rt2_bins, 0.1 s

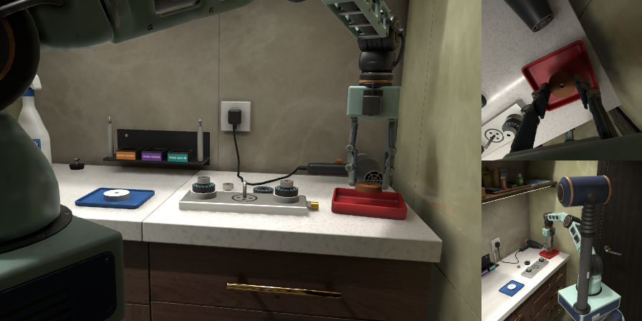R 699 -114 928, 0 -1 -100, 18 -98 1, 51. Base. Camera -93 -360 1107, 80 57 -19, 59 -81 2

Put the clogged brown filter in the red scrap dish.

0 128 128 120 128 128 128 165 128 128 128
